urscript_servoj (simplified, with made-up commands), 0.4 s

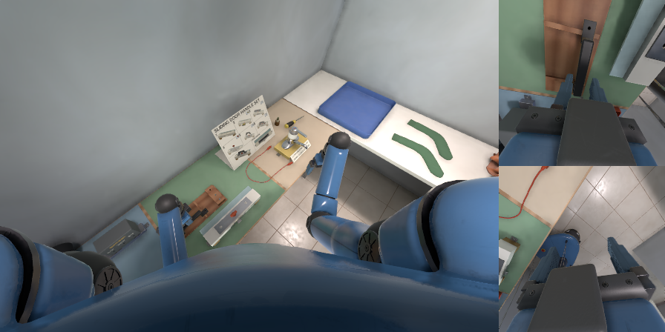R joints 24 13 101 0 -115 -24, 468 -387 968, 0 0 -100, 0 -100 0, 94. L joints 13 -17 117 0 -99 -61, 320 271 872, 0 0 -100, -75 -67 0, 35. Torso joints 774. Base. Camera 98 -7 1684, 51 -5 -86, -10 -100 0
right: servoj([0.4158, 0.2325, 1.7670, -0.0002, -1.9998, -0.4158])
right: rq_move(0)
left: servoj([0.2248, -0.3037, 2.0351, -0.0043, -1.7336, -1.0660])
left: rq_move(161)
set_torso([0.774])
set_base([0.000, 0.000, 0.0000])

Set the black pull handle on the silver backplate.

left: servoj([0.2240, -0.3034, 1.9997, -0.0076, -1.6976, -1.0654])
set_base([0.000, 0.000, -0.0001])
